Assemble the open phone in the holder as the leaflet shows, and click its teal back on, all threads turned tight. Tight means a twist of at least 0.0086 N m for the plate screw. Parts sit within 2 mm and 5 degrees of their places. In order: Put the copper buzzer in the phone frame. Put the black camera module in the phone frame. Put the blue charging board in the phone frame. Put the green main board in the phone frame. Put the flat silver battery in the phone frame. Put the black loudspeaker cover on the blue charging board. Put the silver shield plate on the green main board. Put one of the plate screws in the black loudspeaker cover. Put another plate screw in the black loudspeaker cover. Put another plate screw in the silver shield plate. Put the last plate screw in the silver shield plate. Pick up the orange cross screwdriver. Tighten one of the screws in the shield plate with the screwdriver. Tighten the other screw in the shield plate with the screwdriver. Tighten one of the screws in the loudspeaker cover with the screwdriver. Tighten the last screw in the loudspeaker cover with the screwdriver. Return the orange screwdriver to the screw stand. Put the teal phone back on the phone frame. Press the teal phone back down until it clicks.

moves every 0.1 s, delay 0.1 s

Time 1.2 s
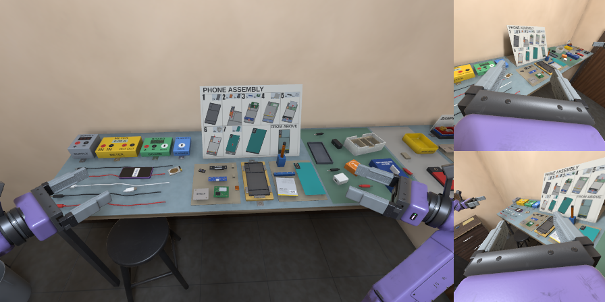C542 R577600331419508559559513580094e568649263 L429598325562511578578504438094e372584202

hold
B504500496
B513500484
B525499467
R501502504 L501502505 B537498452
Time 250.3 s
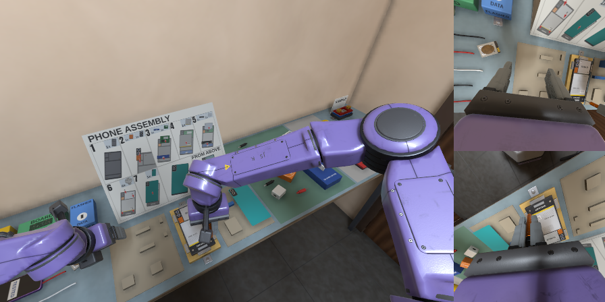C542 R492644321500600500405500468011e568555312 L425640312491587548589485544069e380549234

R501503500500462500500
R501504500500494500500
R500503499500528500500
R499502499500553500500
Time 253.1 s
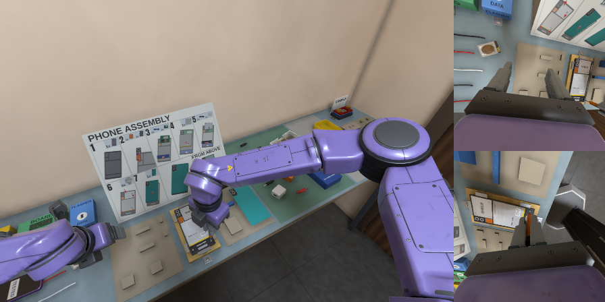C542 R492644322500600500573500432011e571563314 L425640312491587548589485544069e380549234

R501502499499572500500
R501502499499560500500
R500502499500539500500
hold
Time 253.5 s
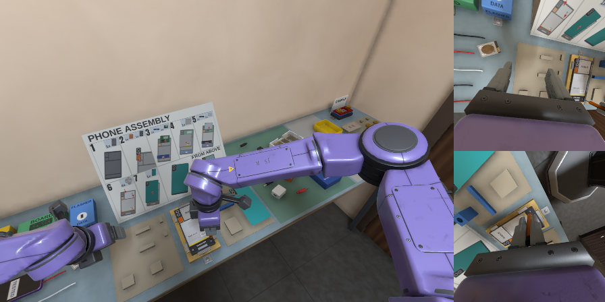C542 R492644322500600500504500400011e572566315 L425640312491587548589485544069e380549234

hold
hold
hold
R501499500
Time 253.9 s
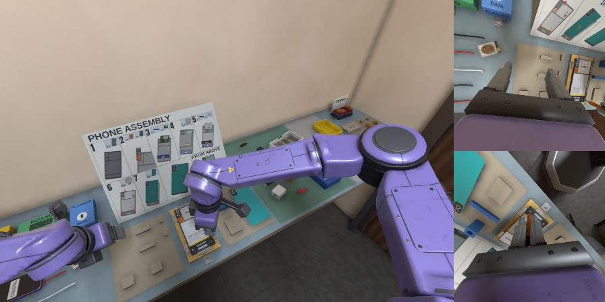C542 R492644321500600500488500401011e572566315 L425640312491587548589485544069e380549234

R501498500500496500500
R500497501500478500500
R500497501500456500500
R500499501500439500500
R500500502500432500500
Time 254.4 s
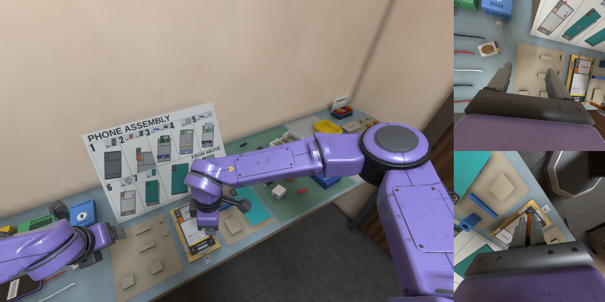C542 R492644321500600500508500400011e572565315 L425640311491587548589485544069e380549234

R499500501500430500500
R499500502500429500500
R499499501500429500500
R499500501500429500500
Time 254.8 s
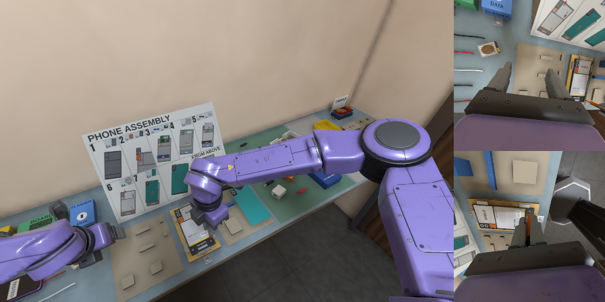C542 R492644322500600500576500435011e571563314 L426640311491587548589485544069e380549234

R498500500500429500500
R498500500500429500500
R498499500501429500500
R499500499500429500500
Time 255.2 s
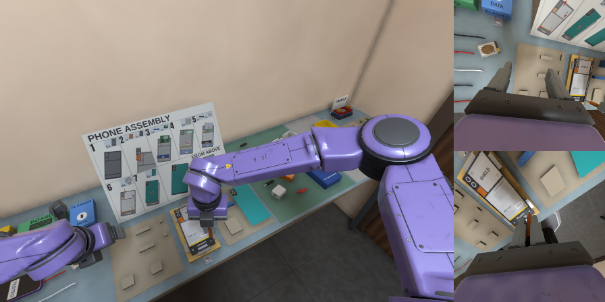C542 R491644322500600500599500511011e570561314 L425640311491587548589485544069e380549234

R499500499500428500500
R499500499500428500500
R499499499500429500500
R499500498500429500500
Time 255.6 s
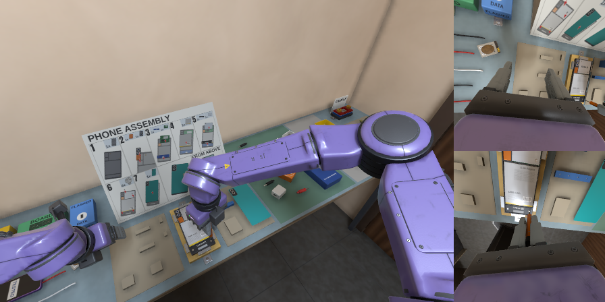C542 R491644322500600500560500580011e569559313 L425640312491587548589485544069e380549234

R500500498500429500500
R500500498500429500500
R501500498500429500500
R501500498500429500500
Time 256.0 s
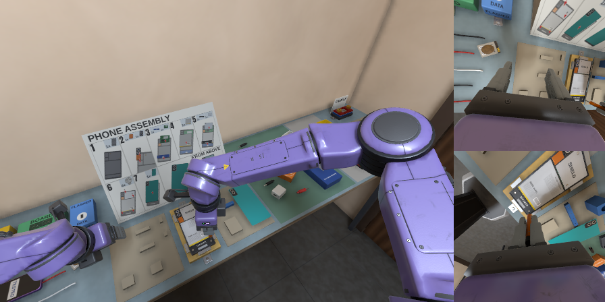C542 R491644321500600500474500596011e568557313 L426640312491587548589485544069e380549234

R501500499500429500500
R501500499500429500500
R502500499500429500500
R502500499500428499500
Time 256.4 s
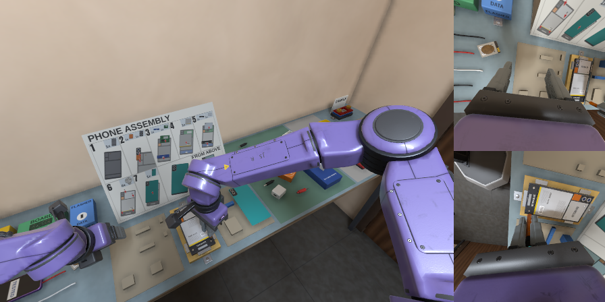C542 R491644321500600500417500556011e568556313 L426640312491587548589485544069e380549234

R502499500500428499500
R501499500500429499500
R501500500500429500500
R501501500500433500500
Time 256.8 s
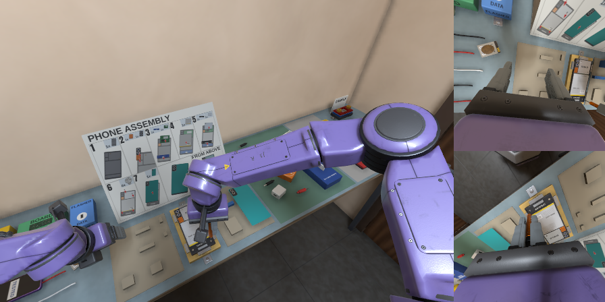C542 R492644321500600500402500478011e568555312 L425640312491587548589485544069e380549234

R501502500500451500500
R501503501500477500500
R500503500500512500500
R500502500500541500500
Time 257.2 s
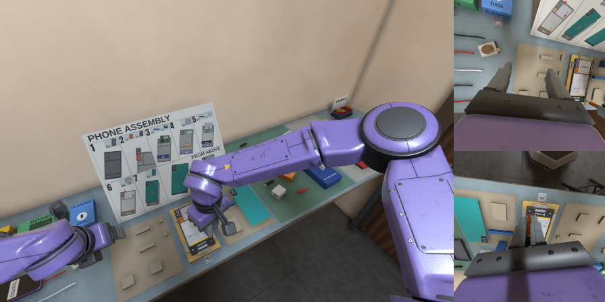C542 R492644321500600500432500427011e568555312 L425640312491587548589485544069e380549234

R499502499500561500500
R499502500500569500500
R499502500500572500500
R499502500500572500500
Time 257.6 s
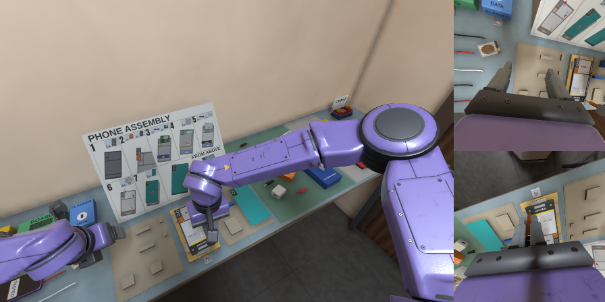C542 R492644321500600500404500472011e568555313 L426640312491587548589485544069e380549234

R499502501500572500500
R499502501500572500500
R499502501500573500500
R499502501500573500500
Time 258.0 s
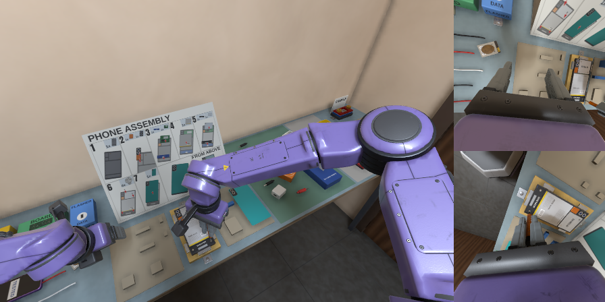C542 R491644321500600500414500550011e568557313 L426640312491587548589485544069e380549234

R500502502500573501500
R500502502500572501500
R500502502500572500500
R500502502500573500500
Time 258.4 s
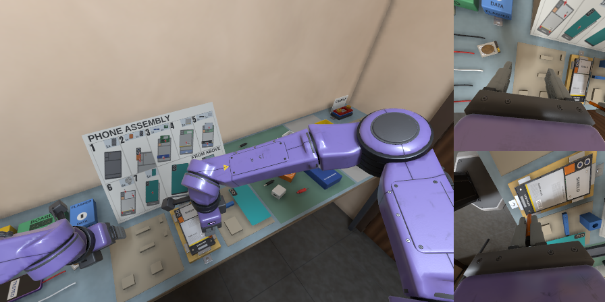C542 R491644321500600500477500597011e568558313 L425640312491587548589485544069e380549234

R501502502500573500500e501503501
R501502502500573500500
R502502501500572500500
R502502501500572500500
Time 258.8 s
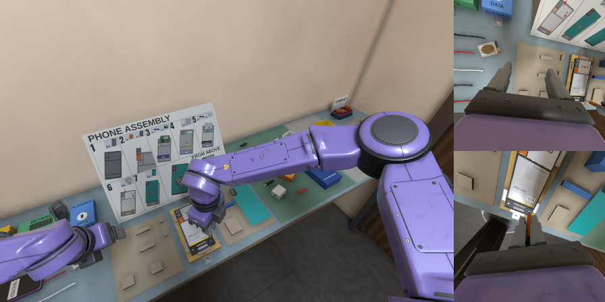C542 R491644322500600500555500583011e569559314 L425640312491587548589485544069e380549234

R502502501500572500500
R502502501500573500500
R502502500500573500500
R502502500500573500500
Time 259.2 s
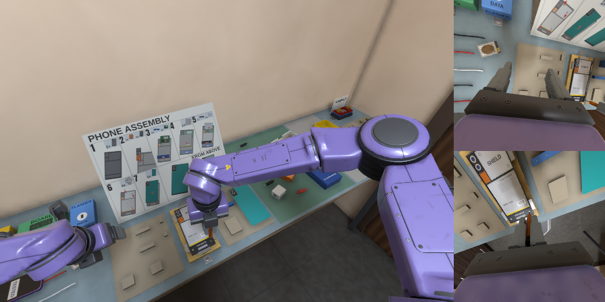C542 R491644322500600500598500517011e570561314 L425640312491587548589485544069e380549234

R502502500500573500500
R502502499500573500500
R501502499500572500500
R501502499500572500500
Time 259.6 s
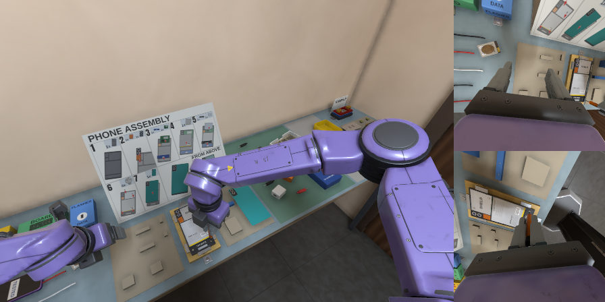C542 R492644322500600500580500440011e571563315 L426640312491587548589485544069e380549234

R501502499499572500500
R501502499499569500500
R501503499500550500500
R501502499500529500500
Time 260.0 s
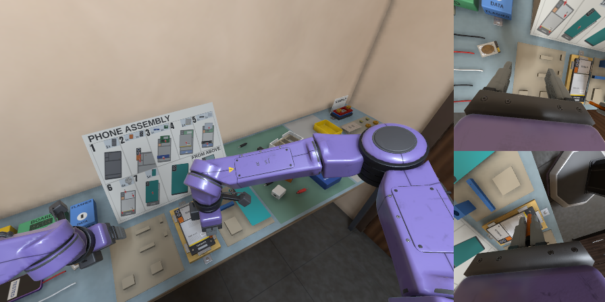C542 R492644322500600500513500401011e572566315 L425640312491587548589485544069e380549234

hold
hold
R500502500
hold
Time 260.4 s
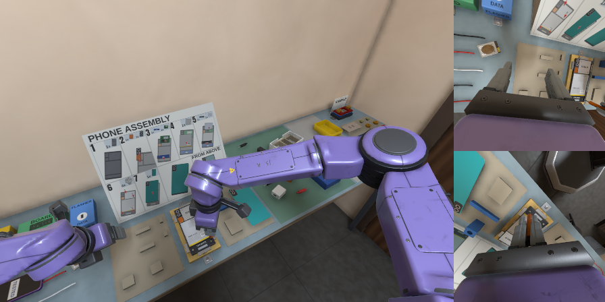C542 R492645321500600500488500401011e573567315 L426640312491587548589485544069e380549234

R500501500
R500498500
R500497500500489500500
R500497501500468500500
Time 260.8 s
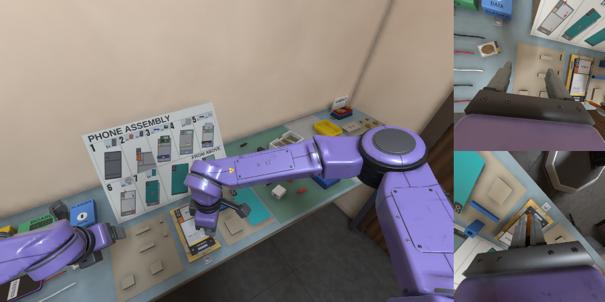C542 R492644321500600500488500401011e573567315 L426640312491587548589485544069e380549234

R500498501500448500500
R500500501500437500500
R500500501500433500500
R499500502500432500500
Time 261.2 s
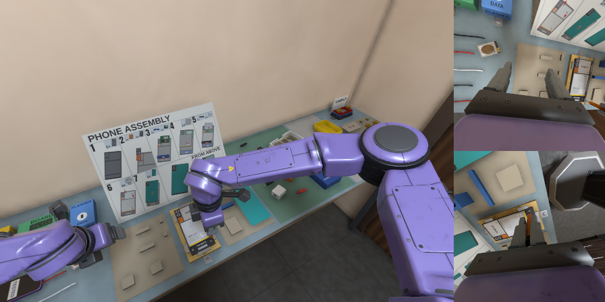C542 R492644322500600500543500410011e572565315 L425640312491587548589485544069e380549234

R499500501500431500500
R499500501500431500500
R499501501500443500500
R499503500500464500500
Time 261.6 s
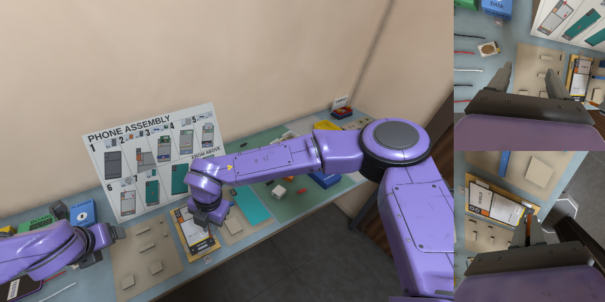C542 R492644322500600500594500466011e571563314 L426640312491587548589485544069e380549234

R500504500500495500500
R501502500500527500500
R502502500500551500500
R502502499500564500500
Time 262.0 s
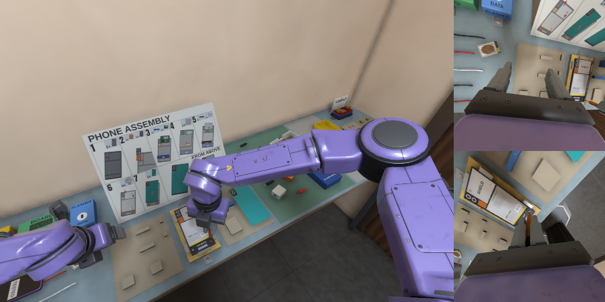C542 R492645322500600500595500469011e571563314 L426640312491587548589485544069e380549234

R502502499500568500500
R501502499500569500500
R501502499500570500500
R501502499500570500500
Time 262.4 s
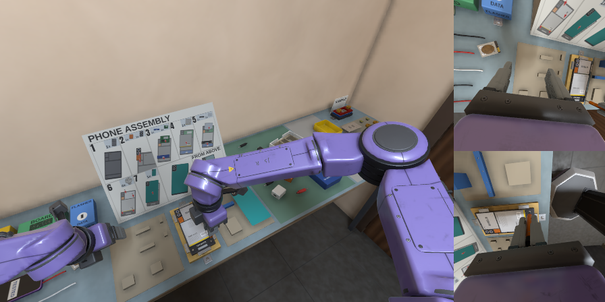C542 R492645322500600500548500412011e572565315 L425640312491587548589485544069e380549234

R501502499500559500500
R501502499499538500500
hold
hold
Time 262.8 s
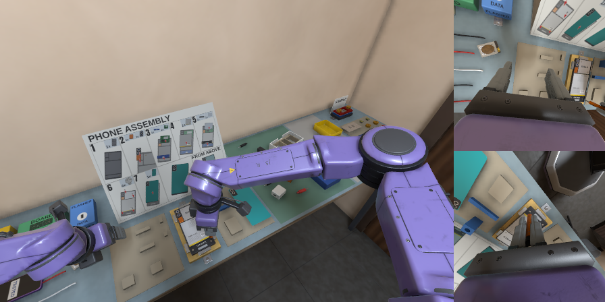C542 R492645322500600500491500400011e573567315 L426640312491587548589485544069e380549234

hold
R500502500
R500502500500500500500
R500502500500496500500
R500501500500491500500
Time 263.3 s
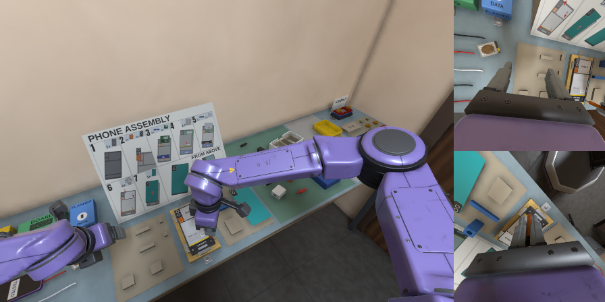C542 R492645322500600500489500401011e573568315 L425640312491587548589485544069e380549234

R501496501500491500500
R501490504
R501486512500494500500
R501486520500489500500
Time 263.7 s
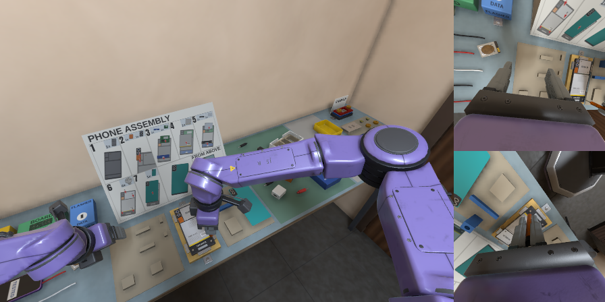C542 R492643322500600500498500400011e573567315 L426640311491587548589485544069e380549234

R502488527500478500500
R502490532500467500500
R502491534501458500500
R502491533501452500500
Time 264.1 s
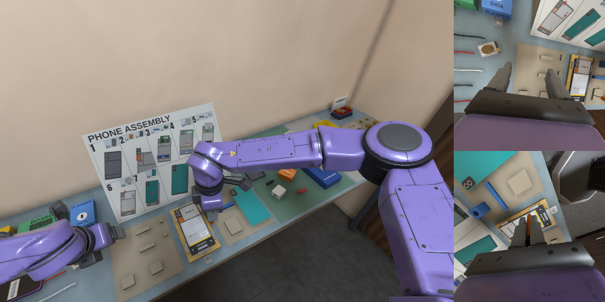C542 R493639332500600499530500405011e572564314 L426640311491587548589485544069e380549234

R502491531501449500500
R502492530501448500500
R502492529500448500500
R502493529500448500500
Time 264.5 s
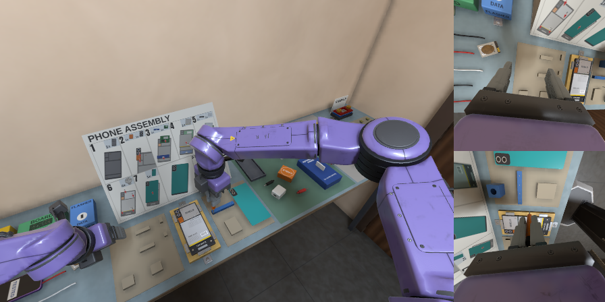C542 R493636341500600500573500431011e571562314 L425640312491587548589485544069e380549234

R502493529500448500500
R501493529501448500500
R501493530501448500500
R500495532501449500500
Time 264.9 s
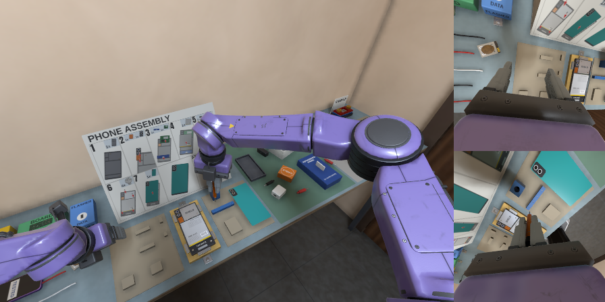C542 R493634352500600500600500491011e566561314 L425640311491587548589485544069e380549234

R499499531501453500500
R497502530500459500500
R495505524500469500500
R495506518500478500500
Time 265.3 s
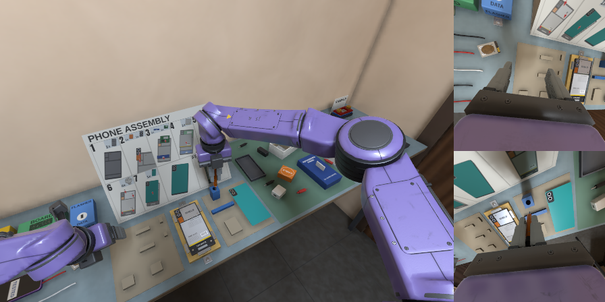C542 R493634361500600500594500535011e562562315 L425640311491587548589485544069e380549234

R496505510501488500500
hold
hold
hold
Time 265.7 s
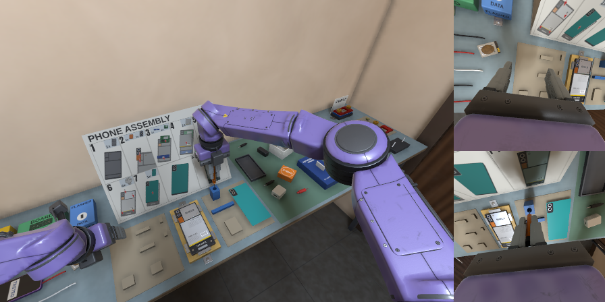C542 R492635365500600500588500548011e557565315 L426640311491587548589485544069e380549234

hold
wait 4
R500506500
R500512500
R500520500
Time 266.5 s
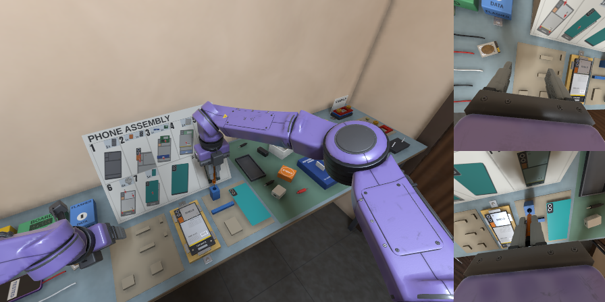C542 R492636365500600500588500548011e557565315 L425640312491587548589485544069e380549234

R500523500
R501524500
R501522500
R501519500
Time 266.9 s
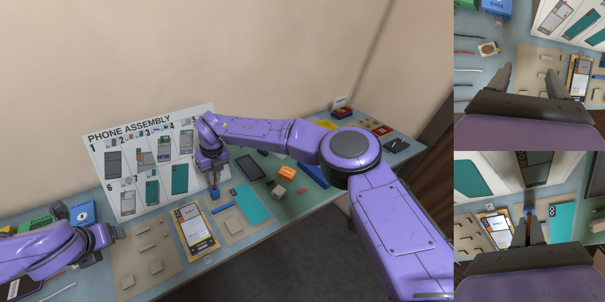C542 R492643365500600500588500548011e557568315 L426640311491587548589485544069e380549234

R500516500
R500510500
hold
hold
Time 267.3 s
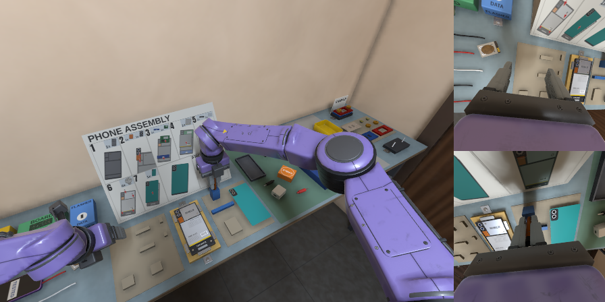C542 R492648365500600500588500548011e556571316 L426640311491587548589485544069e380549234

hold
R500500500500499500517
hold
hold
hold
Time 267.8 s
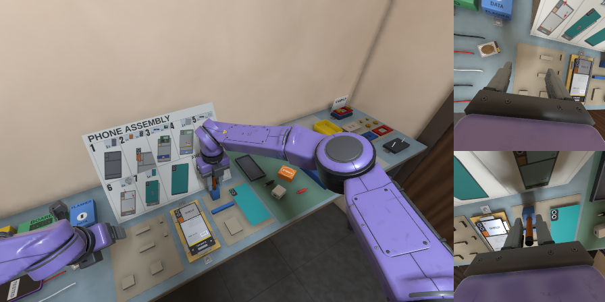C542 R492649365500600500587500549028e556572316 L425640312491587548589485544069e380549234

R500499500
R500494500
R500487500
R500476500
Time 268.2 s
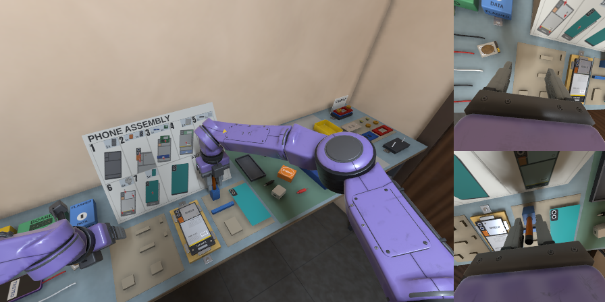C542 R492648365500600500587500549028e556571316 L426640311491587548589485544069e380549234

R501467499500501500504
R505460496
R512461492500500500514
R526474486
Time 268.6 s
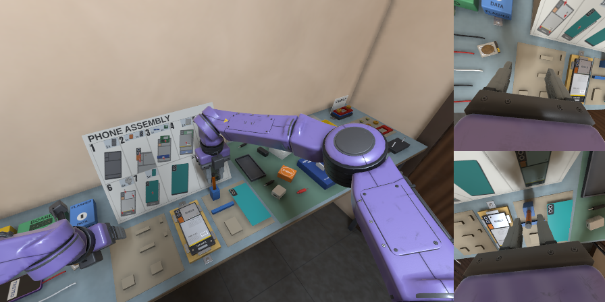C542 R492637364500600501588500548045e558566315 L426640311491587548589485544069e380549234

R539493481499500500514
R546516483
R546533487499500500514
R543544492
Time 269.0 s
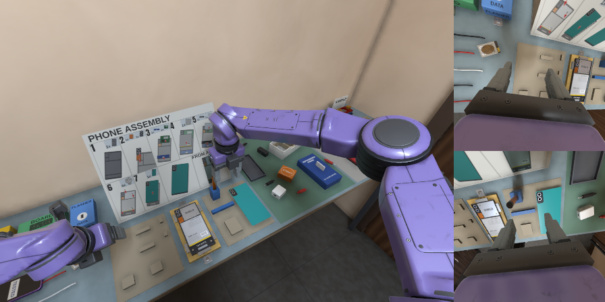C542 R504635359500600500588500548073e571561314 L425640312491587548589485544069e380549234

R539546495500500500509
R534543496
R529536497500500500503
R522527498
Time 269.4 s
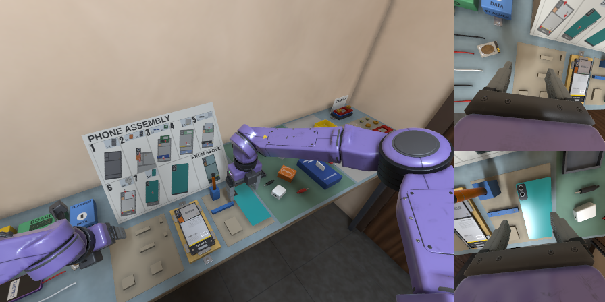C542 R517650358500600500587500548086e582567313 L426640311491587548589485544069e380549234

R515518499
R508510499
hold
hold
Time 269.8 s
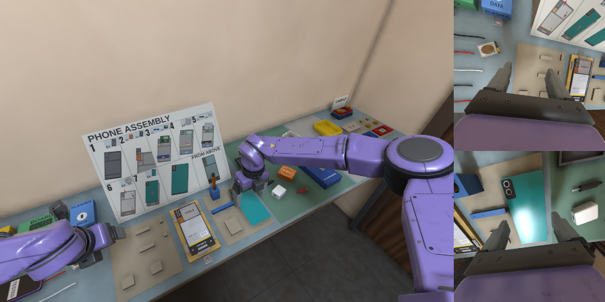C542 R522656357500600500587500548086e586570312 L425640311491587548589485544069e380549234

R500500500
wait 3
R500506500
R499512500
R499516500
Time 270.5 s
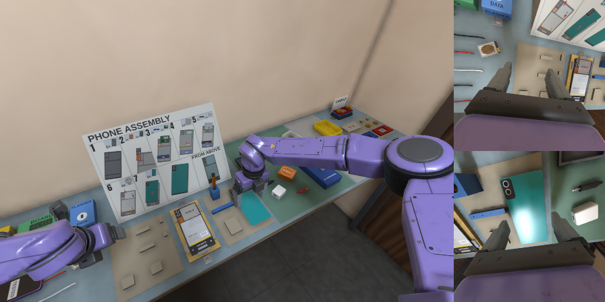C542 R522656357500600500587500548086e586570312 L426640312491587548589485544069e380549234

R500516500
R500511500
hold
R500502499
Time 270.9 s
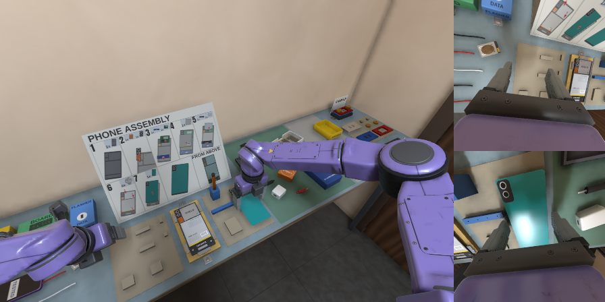C542 R522661357500600500587500548086e585573313 L426640311491587548589485544069e380549234

R500501499500499500493
hold
hold
hold
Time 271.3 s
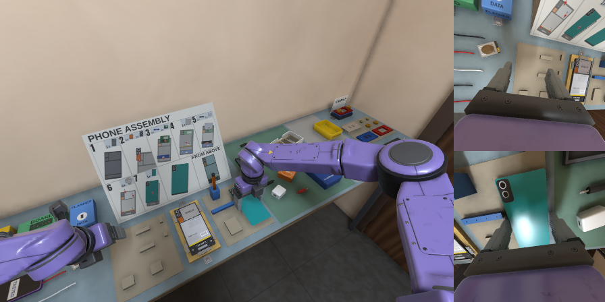C542 R522662357500600500587500549079e585573313 L426640312491587548589485544069e380549234

R500499500500500500493
hold
hold
R500500500
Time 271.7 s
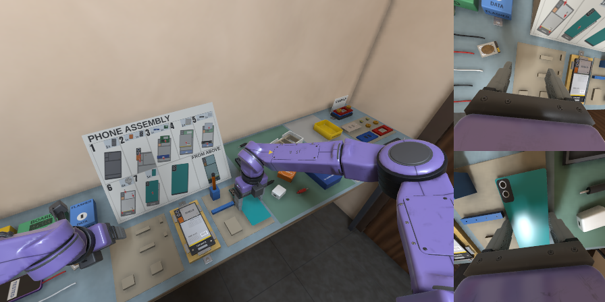C542 R522662357500600500587500549075e585573313 L425640311491587548589485544069e380549234

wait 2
R500493500
R500487498
R497481486
R494482472
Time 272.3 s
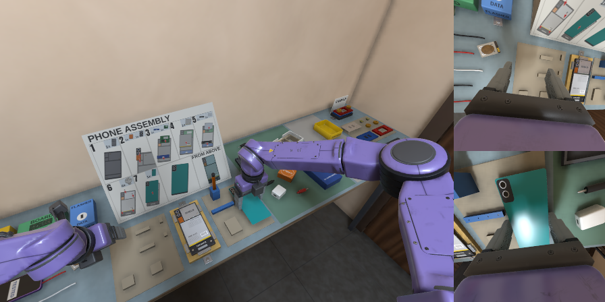C542 R522660357500600500587500549075e585572313 L425640311491587548589485544069e380549234

R487487456
R479493447
R464498451
R450500461
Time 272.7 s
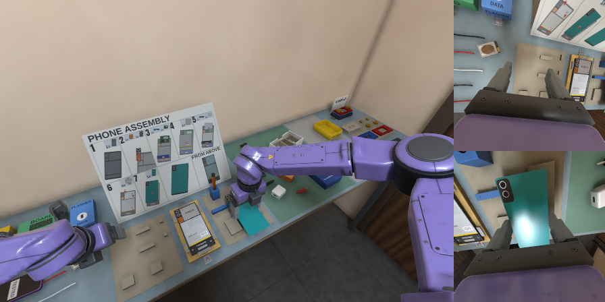C542 R517656343500600500587500549075e588569311 L425640312491587548589485544069e380549234

R439501473
R434501481499501500500
R436501486
R441500488
